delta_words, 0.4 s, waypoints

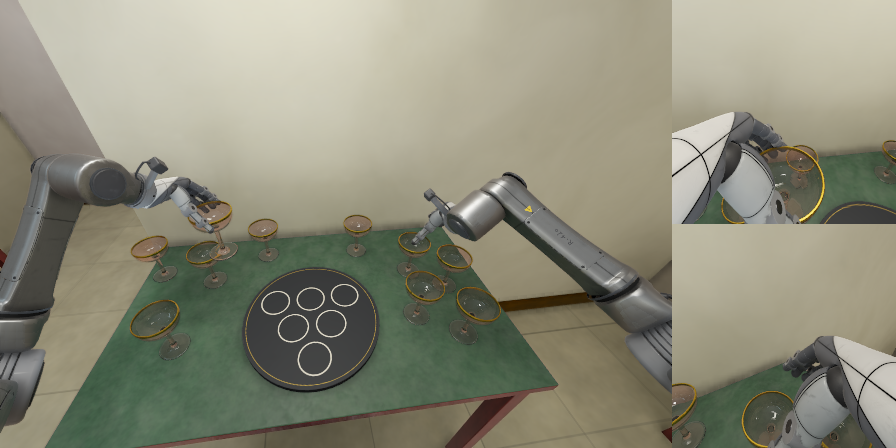R 250 446 583, -38 84 40, 67 -5 74, 104, tips 9 -10 133, 25 112 135, 7 113 135, -11 113 131. L -298 352 516, 53 83 17, 29 1 -96, 87, tips 10 1 134, 25 -102 135, 6 -103 135, -11 -97 131. Base. Camera 659, 0 60 80, 100 0 0

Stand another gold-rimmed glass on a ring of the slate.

R left 5 down 41 away 38 tipnear 4 ccw 1 L right 109 down 45 near 88 cw 14 tipright 1 close 15t497481501i499512501m500508500r500501500 B500500500
